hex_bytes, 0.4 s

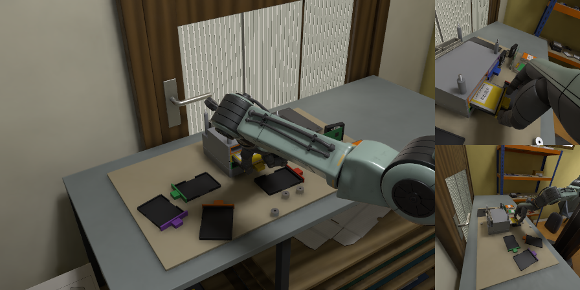R 69 578 828, -17 94 29, 86 0 51, 24, tips 17 26 148, 19 86 150, 8 52 89, -14 48 80. Base. Camera 654, -3 53 85, 100 6 0

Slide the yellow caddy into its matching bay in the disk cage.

972805874800800800BDA8117EF8127FC80F806800800800800800800800800800
